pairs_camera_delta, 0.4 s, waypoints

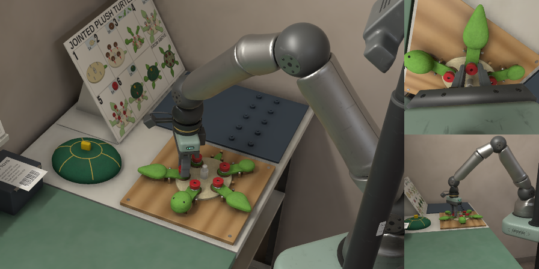R -45 81 1648, -7 79 61, -19 -61 77, 26. Base. Camera 1104, 6 -79 -61

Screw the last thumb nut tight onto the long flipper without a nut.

rotation rx=-3.3 ry=+40.7 rz=+31.2 grip=-26
